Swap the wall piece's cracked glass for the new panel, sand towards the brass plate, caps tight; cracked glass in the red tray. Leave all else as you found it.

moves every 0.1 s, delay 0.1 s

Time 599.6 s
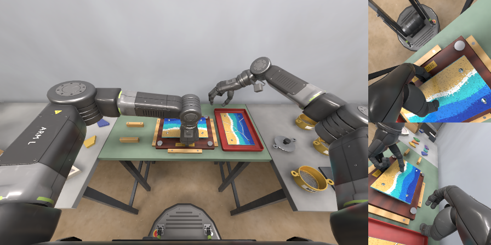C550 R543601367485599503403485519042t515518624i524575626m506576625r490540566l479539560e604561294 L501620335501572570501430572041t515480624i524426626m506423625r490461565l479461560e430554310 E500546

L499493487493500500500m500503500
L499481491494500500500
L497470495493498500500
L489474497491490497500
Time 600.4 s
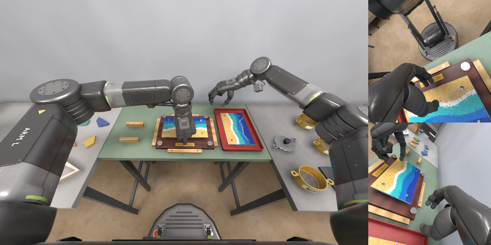C550 R543601367485599503403485519042t515518624i524575626m506576625r490540566l479539560e604561294 L495611329495588548479452585039t515480624i524426626m506426625r490460566l479461560e422553308 E500546

R498500498500501499500 L469502495484467490500
R491508498499505497500 L471503496484468490500
R484516499498509495500 L471503496485469490500
R477522499498512493500 L472504496486470491500e464511477
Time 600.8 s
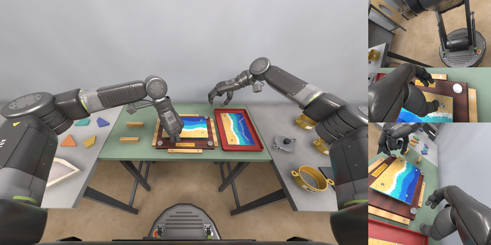C550 R542602367487599503403486521042t515518624i524575626m506576625r490540566l479539560e604561294 L483612327492597524438476574039t515480624i524426626m506426625r490460566l479461560e406559302 E500546

R476523499498513492500 L475504497487472491500e468508477
R478521498498512493500 L480503498489478493500
R482518499498510494500 L485502498492484495500
R490510499499506496500 L492501498496491497500
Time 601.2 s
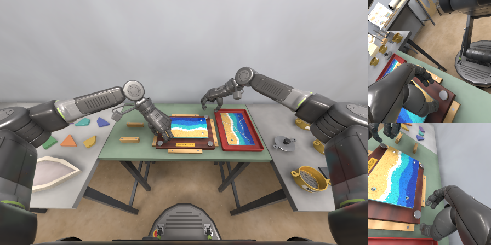C550 R534611367497600501407497537043t515518624i524575626m506576625r490540566l479539560e601561296 L474614325498600504413496548039t515480624i524426626m506426625r490460566l479461560e393563293 E500546

R496503499
hold
hold
R501499499
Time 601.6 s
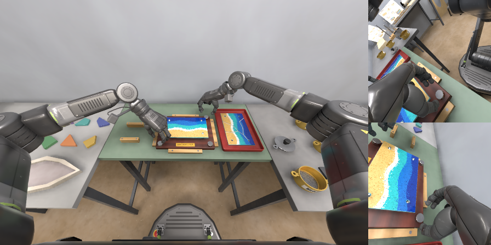C550 R532614367500600500409501542043t515518624i524575626m506576625r490540566l479539560e600561297 L472614325500600500409500541039t515480624i524426626m506426625r490460566l479461560e390564291 E500546

hold
hold
R501500500
L501500499
R501499499
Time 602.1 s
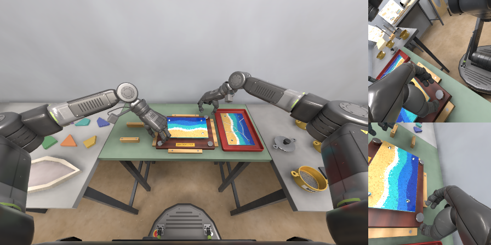C550 R532615368500600500409500542043t515518624i524575626m506576625r490540566l479539560e600561297 L472614325500600500409500541039t515480624i524426626m506426625r490460566l479461560e390564291 E500546

hold
hold
hold
R499503500 L500503500
R499508501 L500508500
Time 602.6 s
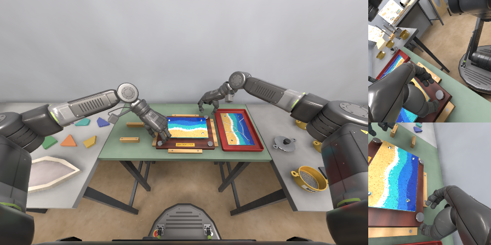C550 R532614367500600500409500542043t515518624i524575626m506576625r490540566l479539560e600561297 L472615325500600500409500541039t515480624i524426626m506426625r490460566l479461560e391564291 E500546

R499514500 L500513500
R500516500 L500516499
R500517499 L500516499
R500515499 L500515499
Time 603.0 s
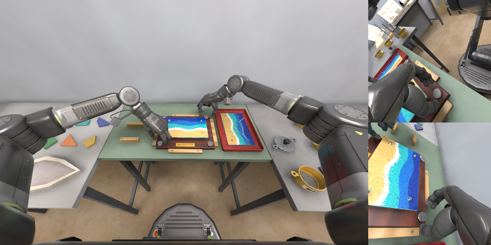C550 R532619368500600500409500542043t515518624i524575626m506576625r490540566l479539560e599563297 L472619325500600500409500541039t515480624i524426626m506426625r490460566l479461560e391566291 E500546

R500510499 L500511499
R500506499 L501506499
L501502499
hold
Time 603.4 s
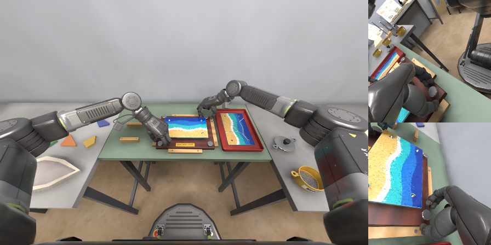C550 R532624368500600500409500542043t515518624i524575626m506576625r490540566l479539560e598566297 L472624325500600500409500541039t515480624i524426626m506426625r490460566l479461560e391569290 E500546

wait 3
Rt500503500i500497500m500498500 Lt500498500i500503500m500503500
Rt500505500i500494500m500496500 Lt500496500i500506500m500505500
Rm500496500
Rt500504500i500494499m500496500 Lt500496500i500506500m500505500
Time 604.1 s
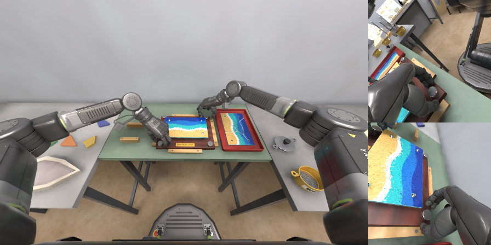C550 R532624368500600500409500542038t515520624i524573626m506574625r490540566l479539560e598566297 L472625325500600500409500541035t515478624i524429626m506428625r490460566l479461560e391569290 E500546

Rt500503500i500494499m500496500 Lt500496500i500506500m500505500
Rt500503500i500495500m500496500 Lt500496500i500506500m500505500
Rt500503500m500496500 Lt500496500i500506500m500505500
Rt500504500i500497500m500496500 Lt500496500i500506500m500505500
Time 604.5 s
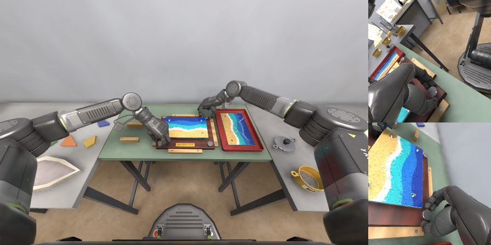C550 R532624368500600500409500542028t515524624i524565625m506569625r490540566l479539560e598566297 L472625325500600500409500541024t515474624i524436626m506434625r490460566l479461560e391569290 E500546

Ri500495500m500496500 Lt500501500i500501499m500505500
Rt500504500i500495500m500496500 Lm500505500
Rt500499500i500501500m500496500 Lt501497500i499504499m500501500
Rm501496500 Lt501489498i499507499m500502499r500500499l500500499
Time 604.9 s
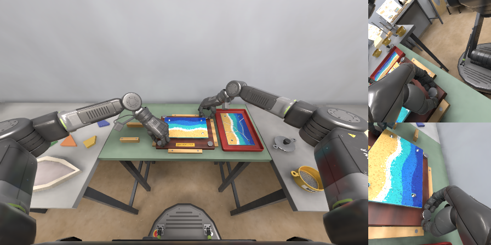C550 R532624368500600500409500542021t515527624i524562626m506564625r490540566l479539560e598566297 L472625325500600500409500541021t515475625i524438625m506439626r490460566l479461560e391569291 E500546

Rm501496500 Lt501483496i499509498m500503497r500500497l501500497
Rt500502500i500499500m501500500 Lt501485496m500504498
Rt501507499i499496499m500499499r500500499l500500499 Lt502485496i498509497m499505498r500500497
Rt501510498i499495499m499498498r500500497l500500497 Lr500500497l501500497
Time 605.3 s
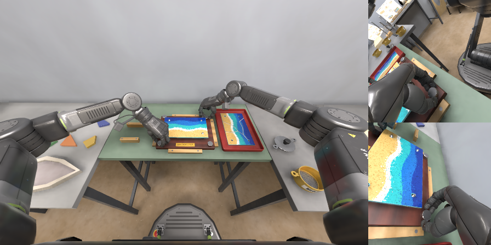C550 R532624368500600500409500542022t515526624i524564625m507561625r490540566l479539560e598566297 L472625325500600500409500541018t514472624i525440626m507439625r490460564l479461557e391569290 E500546

R500498499t501508498l501500497 L500497499
R500489499t500509498i500495499m499496499r500500497e501492501 L500489499i498510497r500500497
R500479499t500510497i499494498m500495498r500500497l501501497 L500479499t503485496m500505498r500500497l500500498e499489502
R500469499501499500500t501511497i499493498 L500470499500498500500l500500498e497484501
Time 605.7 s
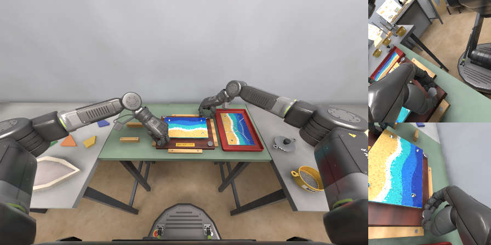C550 R532623368500600500409501542019t515528624i524563625m506561625r490540563l479539557e598565297 L472623325500600500409500541017t514472624i524440626m506440625r490460561l480461555e391568290 E500546

R500468498500498500500t501512497i499493498m500494498r500500497 L500468499500494500500t503484496r500499497l500500498
R499477497500494500500r500500497l500500498 L501478501500483500500i498511497m500506498l500499498
R497489495500490500500l500500498 L503489503500471500500
R496497494500486500500t501513497m500494498r500501497l500500498 L504497504500461500500t504484495i497512496r499499499
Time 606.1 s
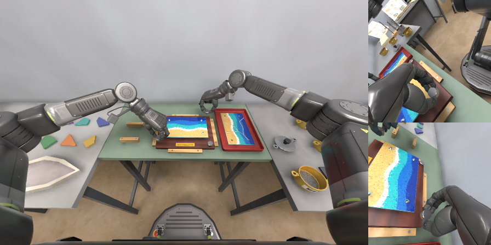C550 R532612368500600500408500539018t514528624i524562625m506561625r490540560l479540554e599560298 L472613325500600501405500532017t514472624i525440626m506440625r491459557l479460552e389562290 E500546

R496498494500484501500i499493498l500501498 L504498505500455500500t504483495l500499499
R496499494500484500500t502514497 L504498504500454500500t504481494i497512495m500506497r499499499e487486488
R496499493500485500500t502514496m499493497r499501499 L504498503500455499500r500498499e492489492
R497499494500486500500i498492498l500501499 L505499503500457500500l500499500e499498499
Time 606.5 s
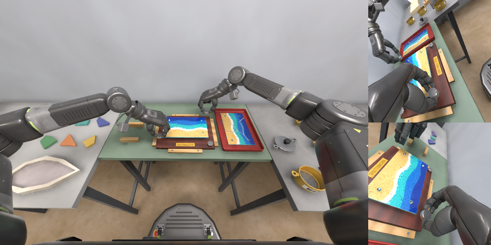C550 R530612366500600500402500519018t514529624i524562625m506561625r491541557l479541552e596562299 L474612327499600500403499476017t514472624i524440626m506440625r490458556l478459551e384559284 E500546

R497499494500485500500t502515496r499501499 L505500504500456500500t503482495i497513496
R496499494500484500500i498491497r500502499 L505499505500455500500
R496499493500484500500m500493497 L505498505501453500500
R496499492500482500500 L505498506501448500500
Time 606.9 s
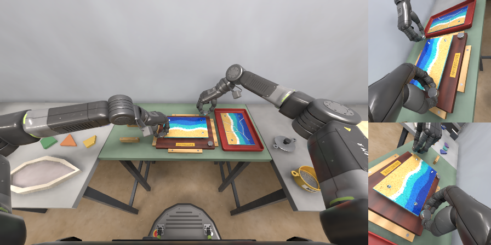C550 R529612364500600500400500499017t515529624i524562626m505561625r490542556l478542551e592563301 L475612329499600499433499426017t514472624i524440626m506440625r490457556l478458551e384559285 E500546

R496499492500481500500t502516495e483498508 L506499506501444500500
R495498492500480500500m500493497e481497509 L506499506500441500500
R495498493500480500500e480497508 L506499507500441501500e556507536
R495499492500480500500 L506499506500441501500e560491534
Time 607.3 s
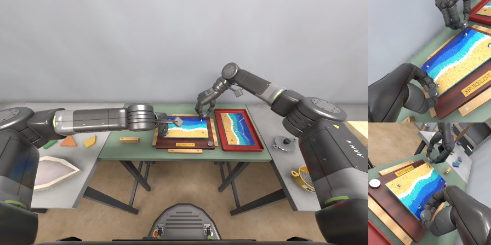C550 R527612361500600500404500474017t515529624i524562625m506561625r490543556l478542551e586563304 L477612332501600500499500400017t514472624i524440626m506440625r490457556l478458551e398563296 E500546

R495499492500480500500 L506499505500441501500e560473530
R495499491500480499500 L505498505500442502500e558462524
R496499492500482499500 L504498505499445502500e551463516
R496498494500485500500 L503498504499455501500e541469509
